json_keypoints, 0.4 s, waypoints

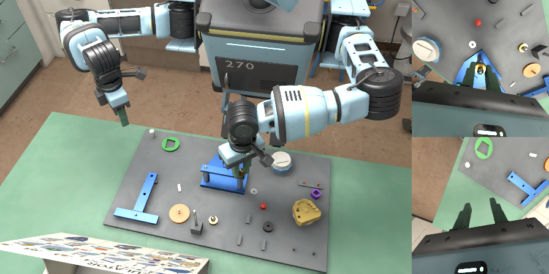R 412 -342 1084, 0 0 -100, 71 70 0, 43. L 476 18 1004, 1 1 -100, 66 -76 0, 22. Base. Camera 1042 96 1843, -61 -18 -77, -23 97 -5
{"right": {"points": [411.2, -342.4, 1203.9, 389.4, -364.1, 1083.8, 433.9, -320.2, 1084.1]}, "left": {"points": [475.3, 17.6, 1123.8, 489.9, 2.4, 1003.7, 462.2, 34.3, 1003.8]}, "base": [0.0, 0.0, 0.000]}

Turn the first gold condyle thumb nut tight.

{"right": {"points": [410.9, -342.9, 1203.9, 389.1, -364.5, 1083.8, 433.6, -320.7, 1084.1]}, "left": {"points": [474.4, 16.0, 1122.8, 478.5, 6.8, 1002.8, 469.7, 25.1, 1002.8]}}
